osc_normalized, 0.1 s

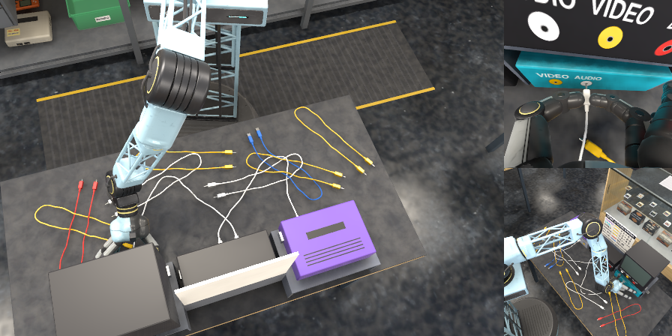R 841 -146 33, 77 9 -63, 24 -96 15, 6, tips 0 -18 158, 30 125 156, 0 12 159, -30 126 156. Base. Camera 1095 138 1374, -41 5 -91, 0 100 6

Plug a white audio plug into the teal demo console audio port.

[0.013, 0.005, 0.000, 0.000, 0.000, 0.000, 1.00, 0.000, 0.000, 0.000, 0.000, 0.000, 0.000, 0.000, 0.000, 0.000, 0.000, 0.000, 0.000, 0.000, 0.000, 0.000]
